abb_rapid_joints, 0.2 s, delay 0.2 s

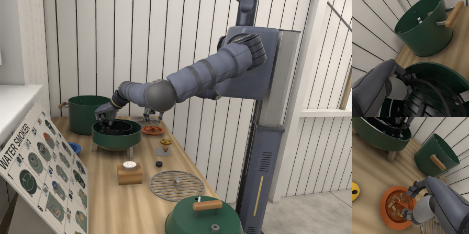R joints -1 38 -27 127 18 -71 25, 410 -173 816, 0 0 -100, 95 31 0, 35, tips 15 22 124, 23 72 126, 7 72 125, -10 40 66, -21 39 60. L joints 62 32 -85 94 34 -54 53, 588 65 842, 5 -2 -100, -93 36 -5, 0, tips 15 -42 123, 22 -52 125, 7 -52 124, -10 -43 56, -22 -42 51. Torso joints 717. Base. Camera 255 1116 1251, 3 -95 -30, -99 -6 8
T_ROB_R: MoveAbsJ [-0.7,37.5,-27.2,127.3,18.3,-70.8,25.2], vmax, fine, tool0;
T_ROB_R: g_MoveTo 34.6;
T_ROB_R: Set_thumb [15.1,22.2,124.3];
T_ROB_R: Set_index [23.4,71.6,125.7];
T_ROB_R: Set_middle [6.5,71.9,125.4];
T_ROB_R: Set_ring [-10.0,40.2,66.3];
T_ROB_R: Set_little [-21.3,38.8,60.1];
T_ROB_L: MoveAbsJ [62.0,31.8,-84.6,93.5,34.2,-54.2,53.3], vmax, fine, tool0;
T_ROB_L: g_MoveTo 0.0;
T_ROB_L: Set_thumb [15.3,-41.6,123.5];
T_ROB_L: Set_index [21.8,-52.1,125.1];
T_ROB_L: Set_middle [7.0,-51.9,124.3];
T_ROB_L: Set_ring [-9.8,-43.2,56.1];
T_ROB_L: Set_little [-21.7,-41.6,51.0];
Set_torso [716.6];
Set_base [0.0,0.0,0.0];

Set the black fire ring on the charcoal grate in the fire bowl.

T_ROB_R: MoveAbsJ [-0.7,37.6,-27.2,127.3,18.3,-70.7,25.2], vmax, fine, tool0;
T_ROB_R: g_MoveTo 34.2;
T_ROB_R: Set_thumb [15.2,22.4,124.6];
T_ROB_R: Set_index [23.4,71.6,125.9];
T_ROB_R: Set_middle [6.5,72.1,125.4];
T_ROB_R: Set_little [-21.0,38.8,60.3];
T_ROB_L: MoveAbsJ [59.4,32.8,-84.2,94.6,28.0,-51.6,56.3], vmax, fine, tool0;
T_ROB_L: Set_thumb [20.6,-77.3,102.0];
T_ROB_L: Set_index [19.1,-33.4,115.6];
T_ROB_L: Set_middle [4.1,-34.9,114.0];
T_ROB_L: Set_ring [-10.0,-43.0,55.9];
T_ROB_L: Set_little [-20.9,-40.8,51.7];
Set_base [0.1,0.0,0.0];
